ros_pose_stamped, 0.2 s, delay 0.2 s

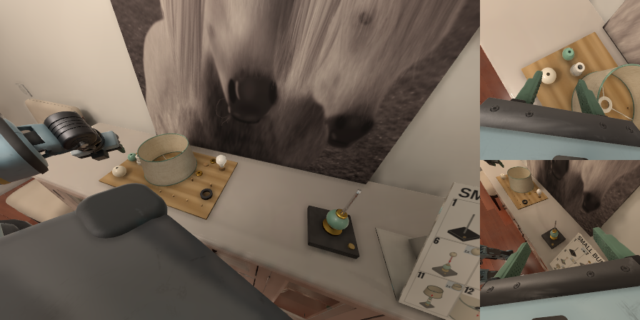R 406 -277 467, 36 75 -56, 93 -22 31, 110. L 254 696 144, 30 57 -77, 89 -45 1, 60. Base. Head 35 41. Camera 149 49 506, 62 44 -65, 58 -82 0
right_pose: {position: {x: 0.4063, y: -0.2766, z: 0.4674}, orientation: {x: -0.644, y: -0.603, z: -0.439, w: 0.170}}
right_gripper: {position: 0.1100}
left_pose: {position: {x: 0.2542, y: 0.6965, z: 0.1438}, orientation: {x: -0.799, y: -0.494, z: -0.294, w: 0.175}}
left_gripper: {position: 0.0599}
base: {forward: 0.0000, left: 0.0000, turn_left: 0.000}
head: {pan: 0.618, tilt: 0.711}

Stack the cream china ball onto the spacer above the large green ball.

right_pose: {position: {x: 0.4064, y: -0.2765, z: 0.4670}, orientation: {x: -0.644, y: -0.603, z: -0.439, w: 0.170}}
left_pose: {position: {x: 0.2465, y: 0.7338, z: 0.0833}, orientation: {x: -0.780, y: -0.523, z: -0.289, w: 0.184}}
left_gripper: {position: 0.0684}
